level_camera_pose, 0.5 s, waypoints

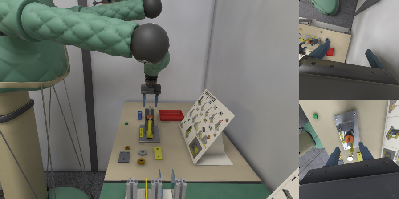R 17 409 1073, 0 100 -1, 100 0 3, 58. L -315 -38 1565, 0 100 0, -2 0 100, 110. Base. Camera 602, 1 33 94, 100 -3 0
R504602518500600499600500503058 L421491641500600500498500600110 B500500500

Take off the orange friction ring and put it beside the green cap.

R504619518500600500600500503058 L421490641
